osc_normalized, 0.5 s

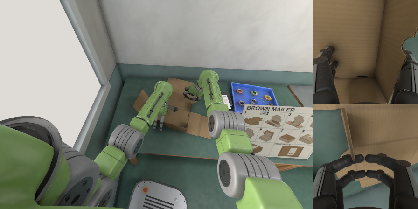R 725 -48 826, 23 24 -94, 6 96 26, 1, tips 18 -10 129, 18 7 129, -18 8 130, -18 -8 129. L 513 103 802, -9 -1 -100, -99 4 9, 126, tips 19 74 147, 18 -74 147, -18 -73 147, -18 74 146. Base. Camera 99 19 1526, 57 16 -80, 26 -96 0

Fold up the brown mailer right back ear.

[-0.277, 0.020, 0.174, 0.003, 0.076, 0.013, 0.94, 0.000, 0.000, 0.000, 0.000, 0.000, 0.000, 0.000, 0.000, 0.000, 0.000, 0.000, 0.000, 0.000, 0.001, -0.003, 0.003, 0.002, 0.001, -1.00, 0.000, 0.000, 0.000, 0.000, 0.000, 0.000, 0.000, -0.006, -0.005, 0.000, 0.000, 0.000, 0.000, 0.000, 0.000]
